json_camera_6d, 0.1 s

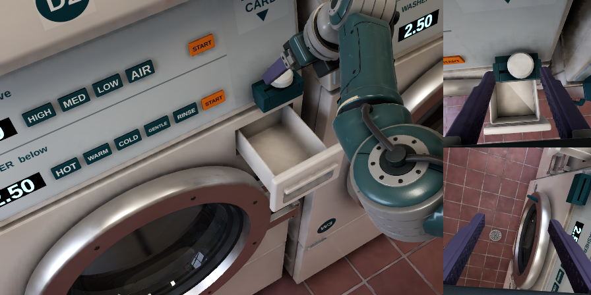R 389 -167 641, -14 64 76, -63 -65 43, 80. L 100 -119 787, -23 14 96, 86 -43 27, 56. Camera 1537, -5 -60 -80
{"right": {"position": [0.389, -0.167, 0.641], "rotation": [-0.764, 0.419, -0.491, -0.631, -0.646, 0.430], "gripper": 0.080}, "left": {"position": [0.100, -0.119, 0.787], "rotation": [-0.448, -0.894, 0.024, 0.864, -0.426, 0.268], "gripper": 0.056}}

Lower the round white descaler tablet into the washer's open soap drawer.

{"right": {"position": [0.389, -0.167, 0.640], "rotation": [-0.763, 0.418, -0.492, -0.631, -0.646, 0.430], "gripper": 0.080}, "left": {"position": [0.098, -0.118, 0.810], "rotation": [-0.446, -0.895, 0.019, 0.865, -0.425, 0.268], "gripper": 0.056}}
